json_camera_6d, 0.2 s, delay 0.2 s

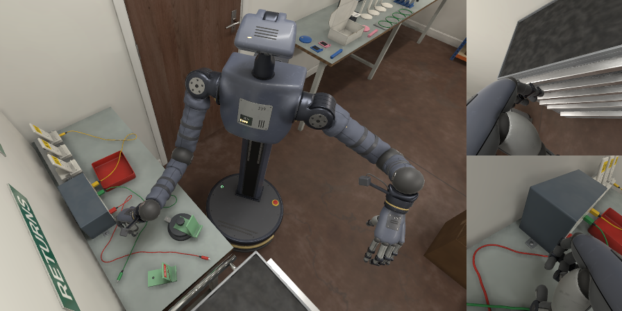R -423 301 1060, -19 76 62, -87 -42 26, 13, tips 17 27 106, 18 67 107, 7 43 74, -10 41 65, -22 39 59. L 412 259 809, -4 61 80, 31 -75 59, 96, tips 15 12 123, 21 -106 124, 4 -106 125, -13 -107 122, -28 -104 102. Base. Camera 1107, 4 -61 -79
{"right": {"position": [-0.423, 0.301, 1.060], "rotation": [-0.462, 0.488, -0.741, -0.867, -0.423, 0.261], "gripper": 0.013, "thumb": [0.017, 0.027, 0.106], "index": [0.018, 0.067, 0.107], "middle": [0.007, 0.043, 0.074], "ring": [-0.010, 0.041, 0.065], "little": [-0.022, 0.039, 0.059]}, "left": {"position": [0.412, 0.259, 0.809], "rotation": [-0.951, -0.266, 0.159, 0.307, -0.750, 0.585], "gripper": 0.096, "thumb": [0.015, 0.012, 0.123], "index": [0.021, -0.106, 0.124], "middle": [0.004, -0.106, 0.125], "ring": [-0.013, -0.107, 0.122], "little": [-0.028, -0.104, 0.102]}, "base": [0.000, 0.000, 0.000]}

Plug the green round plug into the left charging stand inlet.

{"right": {"position": [-0.411, 0.378, 1.019], "rotation": [-0.261, 0.536, -0.803, -0.957, -0.251, 0.144], "gripper": 0.013, "thumb": [0.017, 0.028, 0.106], "index": [0.018, 0.067, 0.107], "middle": [0.007, 0.043, 0.074], "ring": [-0.010, 0.040, 0.065], "little": [-0.021, 0.039, 0.059]}, "left": {"position": [0.413, 0.259, 0.809], "rotation": [-0.951, -0.266, 0.159, 0.307, -0.750, 0.585], "gripper": 0.096, "thumb": [0.015, 0.012, 0.123], "index": [0.021, -0.106, 0.124], "middle": [0.004, -0.106, 0.125], "ring": [-0.013, -0.107, 0.122], "little": [-0.028, -0.104, 0.102]}, "base": [0.000, 0.000, 0.000]}
